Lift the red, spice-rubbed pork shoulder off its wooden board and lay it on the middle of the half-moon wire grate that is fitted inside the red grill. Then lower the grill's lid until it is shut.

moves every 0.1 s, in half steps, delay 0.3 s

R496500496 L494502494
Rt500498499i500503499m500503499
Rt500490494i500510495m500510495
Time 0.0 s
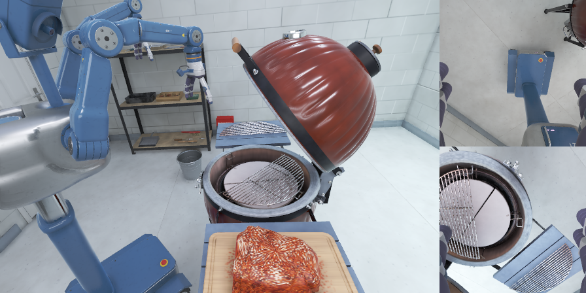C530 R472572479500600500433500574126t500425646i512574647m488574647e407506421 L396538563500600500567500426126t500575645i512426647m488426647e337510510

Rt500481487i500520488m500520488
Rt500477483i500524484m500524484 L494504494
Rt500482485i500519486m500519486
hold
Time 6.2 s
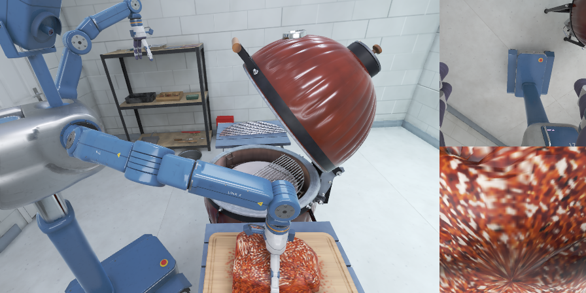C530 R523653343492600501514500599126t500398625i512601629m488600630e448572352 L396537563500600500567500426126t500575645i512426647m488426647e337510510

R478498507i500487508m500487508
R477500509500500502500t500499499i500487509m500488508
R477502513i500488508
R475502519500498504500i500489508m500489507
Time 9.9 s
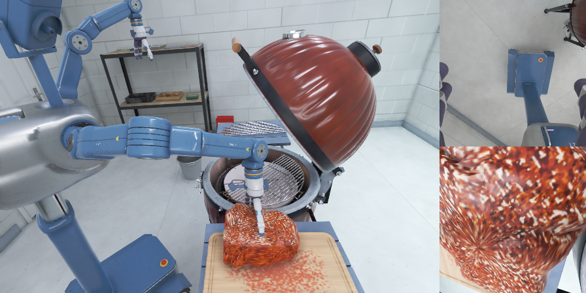C530 R517647376499594465494535593126t500404630i512596632m488596633e449558358 L396537563500600500567500426126t500575645i512426647m488426647e337510510

hold
R487494487
hold
R487494491494502500500t500513510i500488509m500488509
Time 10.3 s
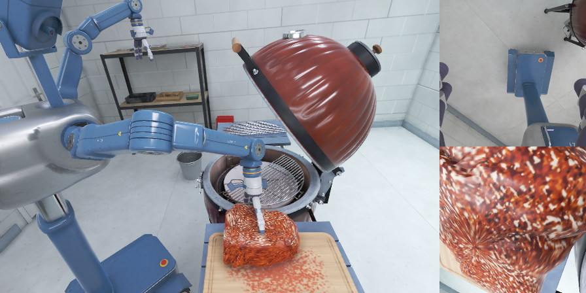C530 R517647376500592460492539592126t500403630i512596632m488596633e450556360 L396537563500600500567500426126t500575645i512426647m488426647e337510510

R488496495486500499500
R490500501476500497500t500513509i500490506m500490506
R490504505470498496500t500513508i500489506m500489506
R490510507466498496500t500511506i500485506m500486506
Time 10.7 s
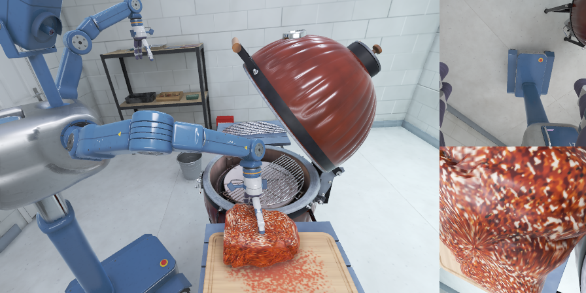C530 R517647376500591459492540591126t500405632i512594634m488594634e450556361 L396537563500600500567500426126t500575645i512426647m488426647e337510510

R490514503464498496500t500510504m500488505
R492514498464498496500t500503501i500496502m500496502
R494512496464498496500t500498500i500495502m500497501
R496512494464500496500t500498500i500495502
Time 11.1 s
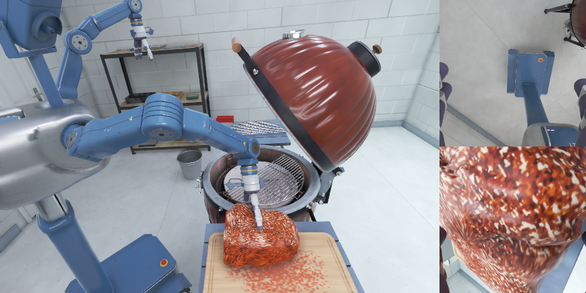C530 R517649378503581442492558581126t500422644i512578644m488579644e455552376 L396537563500600500567500426126t500575645i512426647m488426647e337510510

R496510494464500494500t500502500
R496506492464498494500t500508503i500488504m500492502
R495500490466498496500t500519506i500480506m500483504
R495498490470498496500t500500499i500497501m500501500
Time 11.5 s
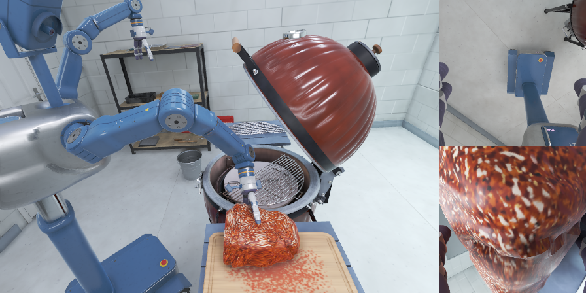C530 R517652379506563423493578563126t500424645i512576644m488572646e460555395 L396537563500600500567500426126t500575645i512426647m488426647e337510510

R495496490472500496500
R495496486478500497500t500494496i500501500m500509497
R495494486484500499500t500497499m500504499
R495494488490500499500i500498502m500501500
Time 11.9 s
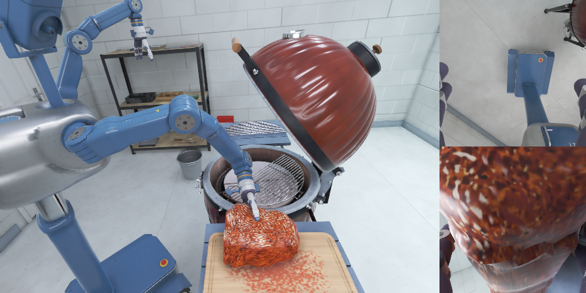C530 R517653379509543410495590543116t500433648i512569647m488564648e462563408 L396537563500600500567500426126t500575645i512426647m488426647e337510510

R495492490494500498500i500497502
Rt500501500i500495502
Ri500495502
Ri500494502
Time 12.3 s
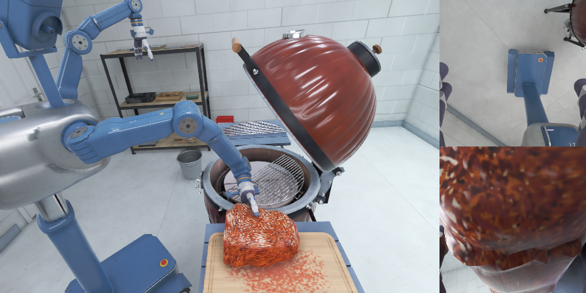C530 R517653379510532406496595531126t500427645i512574645m488572646e462569412 L397537563500600500567500426126t500575645i512426647m488426647e337510510

Rt500505500i500493501m500495500
hold
Rt500504500i500498501m500496500
Rt500503500i500500501m500496500
Rm500496500
Rt500502500m500496500
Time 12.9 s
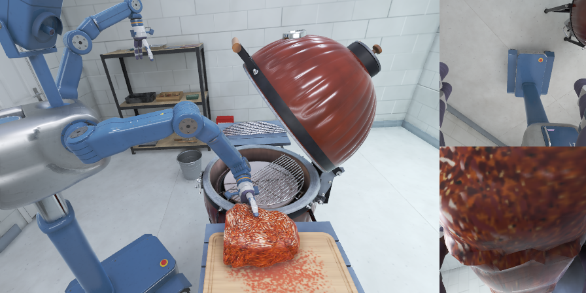C530 R516653379510531405497595530119t500433645i512570646m488566647e462569413 L396537563500600500567500426126t500575645i512426647m488426647e337510510

Rt500502500m500496500
Rt500502500m500495500
Rt500502500m500495500
Rm500495500
Rt500501500m500494500
Rt500499500
Rt500497500m500498501
Rt500510502i500488504m500489502
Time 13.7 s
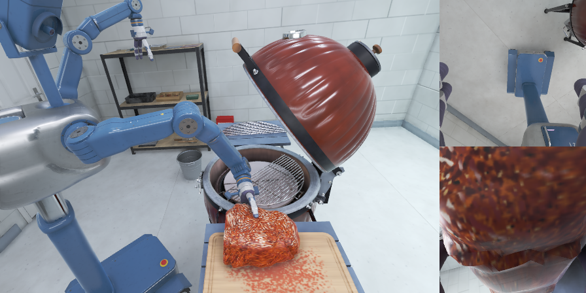C530 R516653378510531405497595530112t500437646i512573646m488560646e462569413 L397537563500600500567500426126t500575645i512426647m488426647e337510510

Rt500524502i500478505m500479502
Rt500534500i500470505m500471500
Rt500505501i500495501m500493501
Rt500516500i500489502m500484501
Rt500530497i500479501m500474499
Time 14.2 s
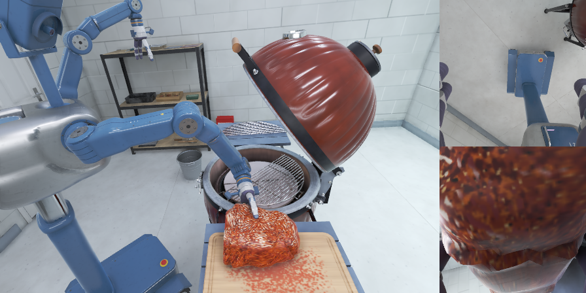C530 R517653379510530405497595530100t500443647i512563648m488556647e462569413 L397537563500600500567500426126t500575645i512426647m488426647e337510510

Rt500532497m500472499
Rt500531496i500478500m500472498
Rt500531496i500478500m500472498
Rt500531495m500472497
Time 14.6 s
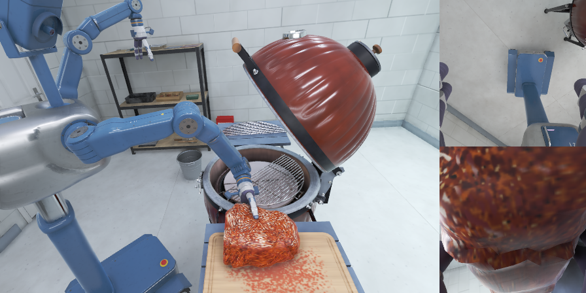C530 R517653379510530405497595530090t500447647i512557648m488553647e462569413 L397537563500600500567500426126t500575645i512426647m488426647e337510510

Rt500531495i500478499m500471497
Rt500532494i500477499m500471497
Rt500532494i500476499m500470497
Rt500532494i500476499
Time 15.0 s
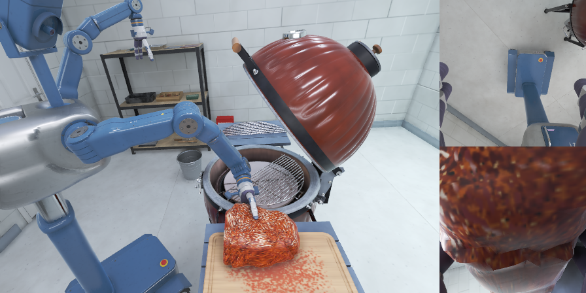C530 R517653379510530405497595530084t500451646i512554648m488549646e462569413 L397537563500600500567500426126t500575645i512426647m488426647e337510510

Rt500532494i500475499m500469496
Rt500533494
Rm500469496
Rt500533493i500475498
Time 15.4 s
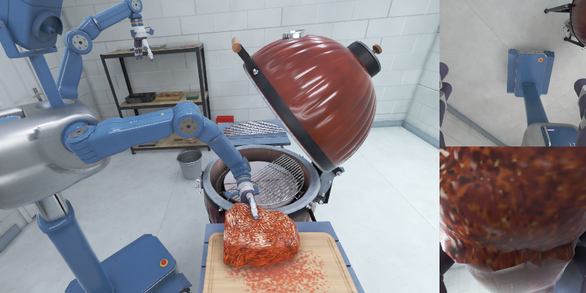C530 R517653379511530405497595530080t500453646i512552647m488548646e462569413 L397537563500600500567500426126t500575645i512426647m488426647e337510510

R495488486502502500500
R497484484508502500500
R497480484514502501500t500533493i500475498m500469495
R497476482518502503500i500474498m500468495
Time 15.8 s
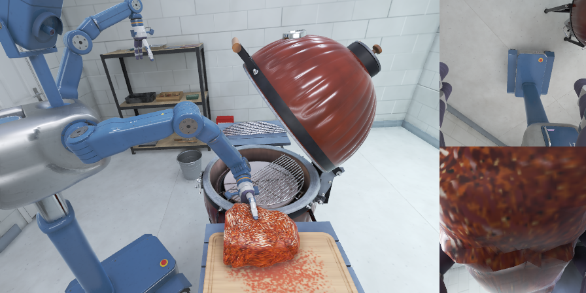C530 R517653379510531405497595530078t500454646i512551647m488547646e462569413 L397537563500600500567500426126t500575645i512426647m488426647e337510510

R497470482522502503500
R497468482526504502500t500532493m500468495
R497462480530504504500m500467495
R495458476534504504500i500473498
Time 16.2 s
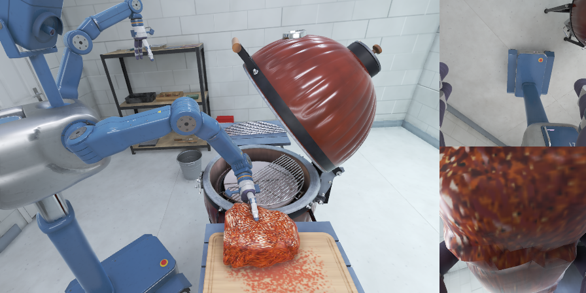C530 R517652378509540409495592540075t500456645i512551646m488547646e462564408 L397537563500600500567500426126t500575645i512426647m488426647e337510510

R495452474538504506500
R494450472538504506500
R495442474541504508500
R494444472541506508500
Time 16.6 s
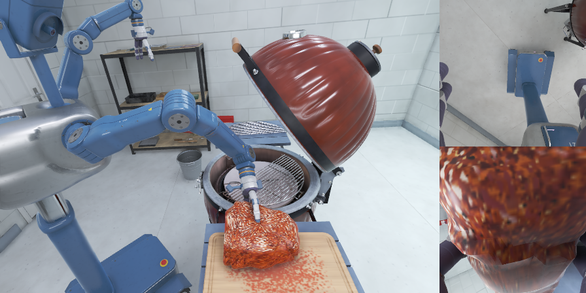C530 R517648376506558419494581558074t500457645i512551646m488547646e460555395 L397537563499600500567500426126t500575645i512426647m488426647e337510510

R492448470539506508500
R490450469539506510500
R488450465539504512500
R486452461539504512500
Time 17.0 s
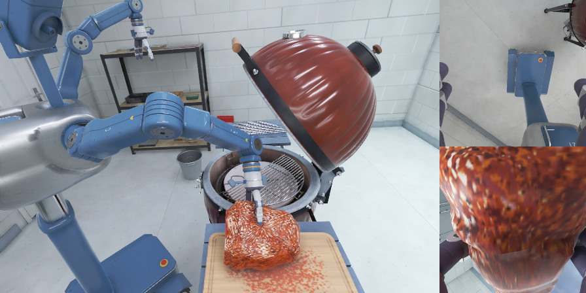C530 R518641372500578438492562578074t500457645i512551647m488546646e454551374 L397537563499600500567500426126t500575645i512426647m488426647e337510510

R483448455537506514500t500531493
R481452449535506514500
R481458449533504512500
R479464451529504512500
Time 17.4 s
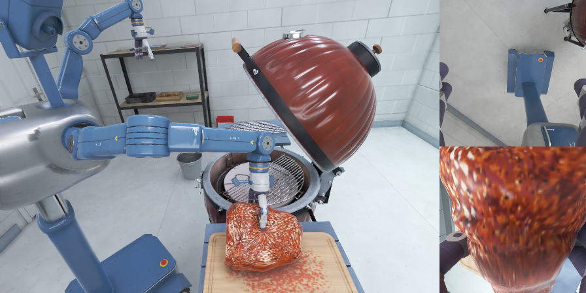C530 R518636366492591460490539591073t500457645i512549647m488545646e448556357 L397537563499600500567500426126t500575645i512426647m488426647e338510510

R477466457523502509500
R476470465518502505500
R474478473512502505500
hold
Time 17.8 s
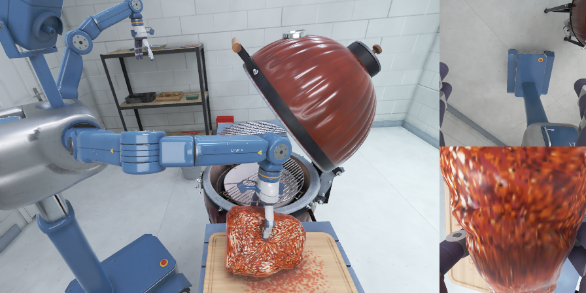C530 R519632357483596480490519598073t500456645i512548647m488544646e446562351 L397537563499600500567500426126t500575645i512426647m488426647e337510510

hold
hold
hold
R474490494t500528494i500479498m500474496
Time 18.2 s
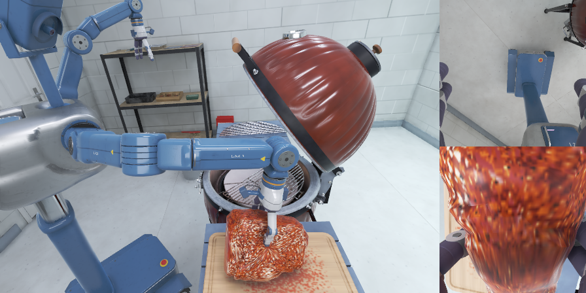C530 R519632354481597486489512599073t500456645i512548647m488544646e446563351 L397537563499600500567500426126t500575645i512426647m488426647e337510510

Rt500510501i500493501m500491501
Rt500487501i500510500m500512501
Rt500484500i500514499m500518500
Rt500485499i500512499m500516499
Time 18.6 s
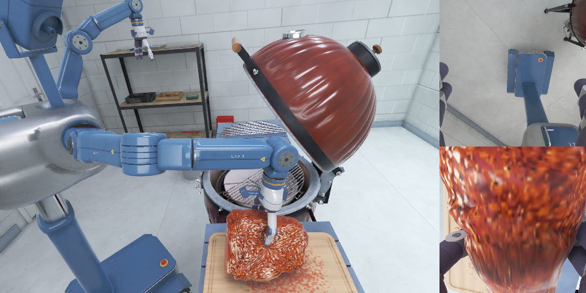C530 R519633354482597486490513599075t500454645i512548647m488544646e446563351 L397537563499600500567500426126t500575645i512426647m488426647e337510510

Ri500508498m500512498
Rt500497499i500504499m500503499
Rt500502500i500499500m500499500
Ri500496501m500497500
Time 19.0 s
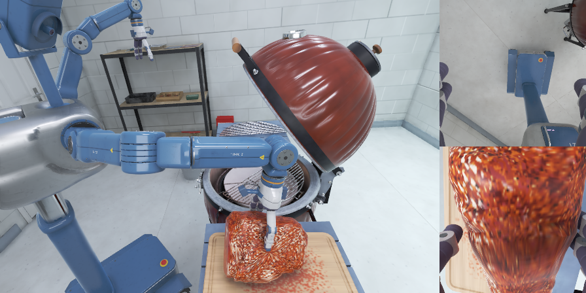C530 R518631355481597486490512599113t500435646i512566646m488564647e446563351 L396537563500600500567500426126t500575645i512426647m488426647e337510510

Ri500494501m500497500
R479498489498500498500i500493502m500496501
R479506485492500496500i500492502m500496501
R479516481486500497500i500492502m500496501
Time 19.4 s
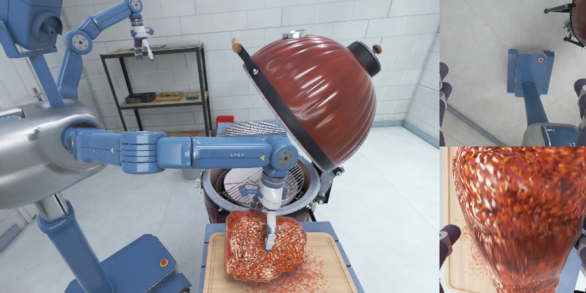C530 R518632355481597486490512599116t500435645i512570645m488566646e446563352 L397537563500600500567500426126t500575645i512426647m488426647e337510510

R479526475480500497500i500491502m500496501
R480532471480498495500i500490503
R482532469482498495500i500489503m500494502
R480528469486500495500
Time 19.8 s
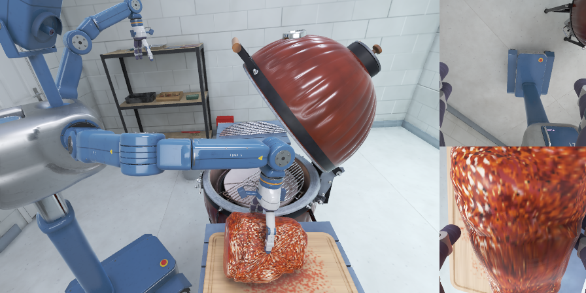C530 R518634354483596479490520598115t500435646i512569645m488566646e446564351 L396537563500600500567500426126t500575645i512426647m488426647e337510510

R480522471488500497500i500488504m500494502
R481516475492500496500i500488503
Ri500488503
Ri500489503
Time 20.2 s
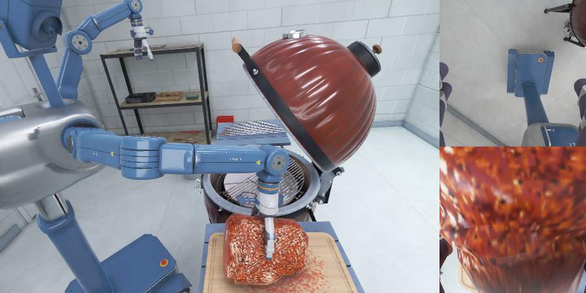C530 R518640351486594469490530595113t500435646i512567645m488564646e446566350 L396537564500600500567500426126t500575645i512426647m488426647e337510510

hold
Ri500493502m500498500
Rt500504500i500494501m500497499
Rt500507500i500499500m500497499
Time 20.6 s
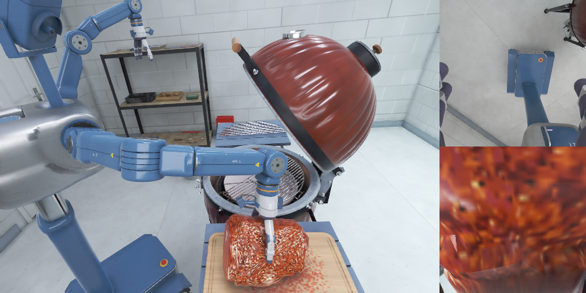C530 R519641350487593466490533594110t500434645i512561647m488561647e446567350 L396537564500600500567500426126t500575645i512426647m488426647e337510510

Ri500501500m500496500
Rt500502501m500495500
Ri500499501m500494501
Rt500511502i500491502m500493501
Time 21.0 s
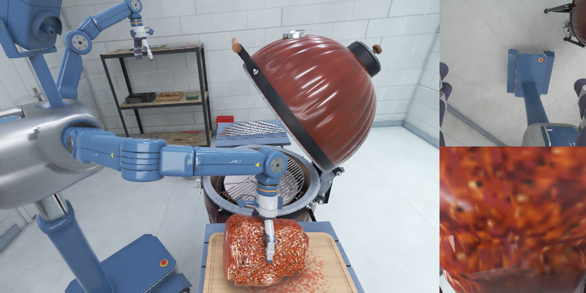C530 R519641350487593466490533594108t500435645i512562646m488559646e446567350 L396537564500600500567500426126t500575645i512426647m488426647e337510510

Rt500525502i500480503m500484502
Rt500537500i500471502m500475501
R479500483t500536499i500473501m500474500
Rt500534497i500476500m500475499
Rt500534496i500477499m500476498
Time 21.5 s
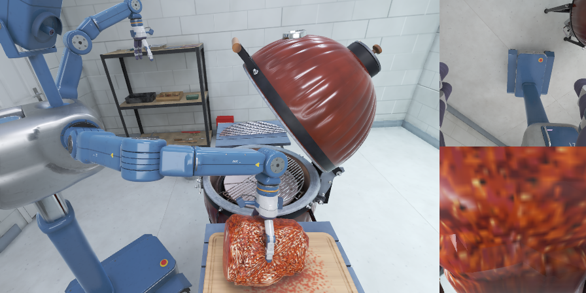C530 R519641350487593466490533594098t500441646i512557647m488554647e446567350 L396537564500600500567500426126t500575645i512426647m488426647e337510510

Rt500535495i500477499m500476498
Rt500535494i500475498m500475497
Rt500536494i500475498m500474497
Rt500536494i500474498m500473497
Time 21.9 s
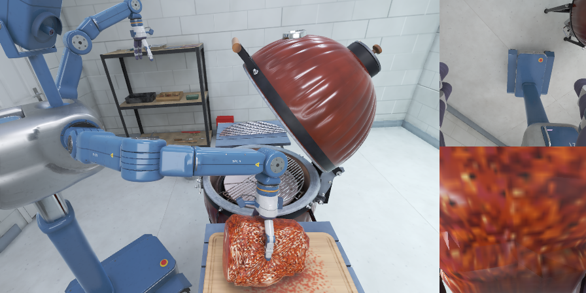C530 R519641350487593465490533594084t500447646i512550647m488548647e446567350 L396537564500600500567500426126t500575645i512426647m488426647e337510510

Rt500536493i500474497m500473496
Rt500536493m500473496
Rt500536493i500474497m500473496
Rt500536493
Ri500474498m500473497
R479496485502498502500t500536493
R479492485504496504500
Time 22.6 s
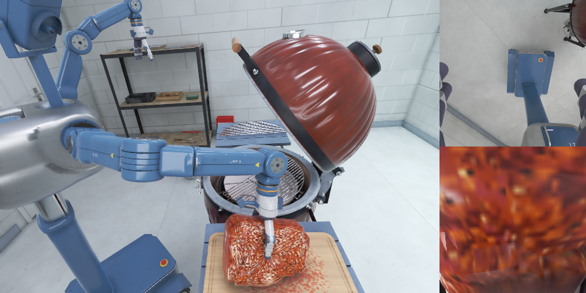C530 R519641350487593465490534594077t500451645i512546646m488544646e446567350 L396537563500600500567500426126t500575645i512426647m488426647e337510510

R481486485508494506500m500473496
R481480485510492505500i500474497
R481472489512490505500
R482466493514488505500
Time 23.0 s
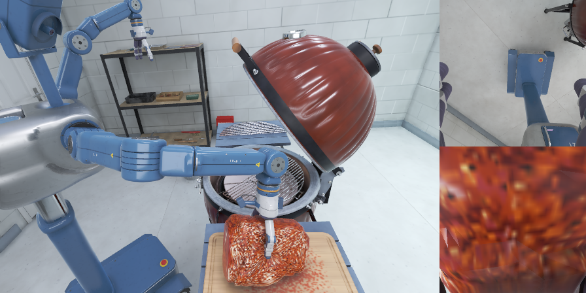C530 R519641350487593467488532594076t500452645i512546646m488544646e446567350 L396537563500600500567500426126t500575645i512426647m488426647e337510510

R484458499514486505500
R482450505516484505500
R483444517518480505500
R484440527518476503500
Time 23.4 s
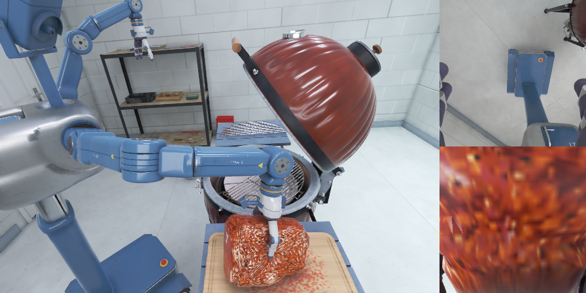C530 R519638349485595474480523595075t500452645i512545646m488543646e446566350 L397537563499600500567500426126t500575645i512426647m488426647e337510510

R484420539516474501500 L482504501500500498500
R481418545514472499500
R479430549514468499500m500473495
R477450549512464499500
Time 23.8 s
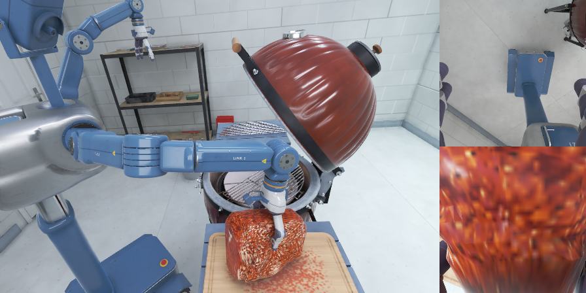C530 R521634354484597484465510593074t500453646i512545646m488543647e446563351 L398537562499600500567501426126t500575645i512426647m488426647e338510510

R477462551510464497500
R477466551508464496500i500474496
R477468553506464496500
R477468555506462494500
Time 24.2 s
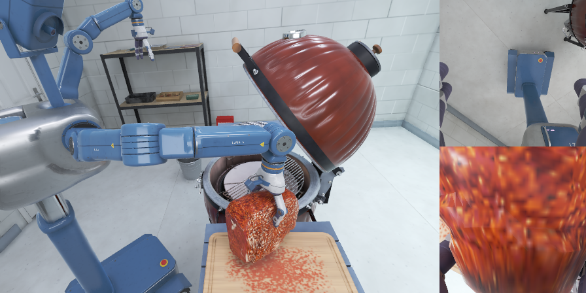C530 R523627366488599490443501582072t500455646i512546647m488543647e446558353 L398537562500600500567500426126t500575645i512426647m488426647e337510509

R475468558508464494500
R475470560510468491500t500533492
R479474559510474491500
R481478559511478489500
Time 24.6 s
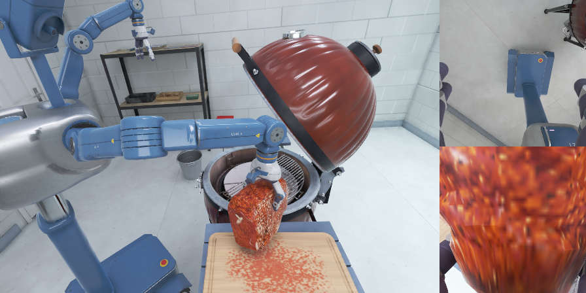C530 R523627379494600492423500564072t500455646i512545647m488543647e446555355 L398537563499600500567500426126t500575645i512426647m488426647e337510509

R485480557511484489500i500474496
R489480557514492491500
R493478556513496489500
R495474556511500489500
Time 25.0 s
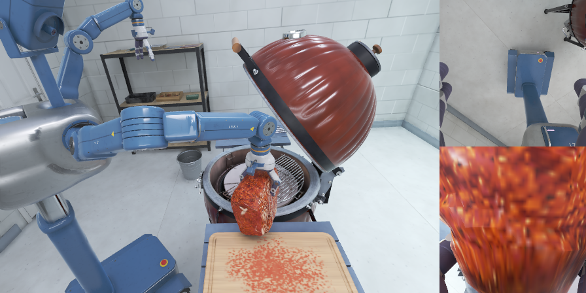C530 R523629394501600499412501548072t500455646i512545647m488543647e446551357 L398537563499600500567500426126t500575645i512426647m488426647e337510509

R499468556511504487500
R505464556511506487500
R509466554509506487500m500473495
R515468551507508488500
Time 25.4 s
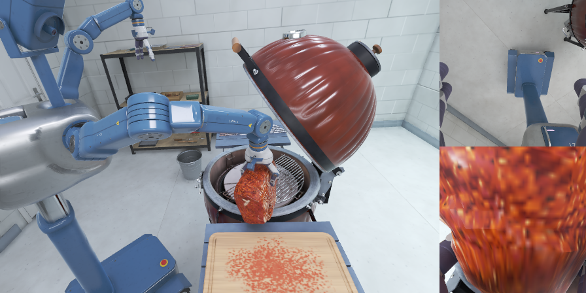C530 R526631408506600507411502545072t500455646i512545647m488543647e448547364 L398537563499600500567500426126t500575645i512426647m488426647e337510509

R519474551505508486500
R521480549503508486500
R525484547503510484500
R525486543501510484500
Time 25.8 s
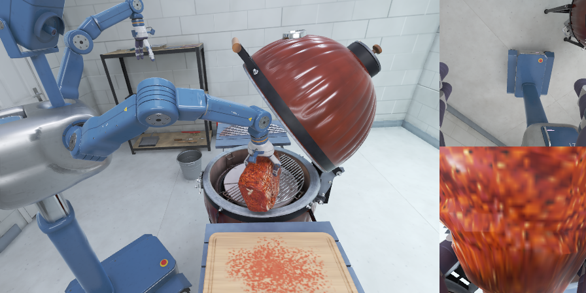C530 R532631421514598512413506549071t500456646i512545647m488543647e451542376 L398537563499600500567500426126t500575645i512426647m488426647e337510509

R526490541497510482500
R524492539495510482500m500472494
R518498541489510479500
R510504541483512475500
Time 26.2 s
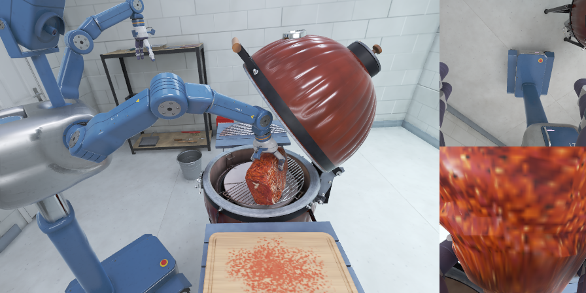C530 R541634432523597512417513555071t500456646i512545647m488543648e454542390 L398538563499600500567500426126t500575645i512426647m488426647e337510509

R498506538478512469500
R490506535476512467500
R488508531474510467500t500532492i500473497
R490512529472508468500m500471494
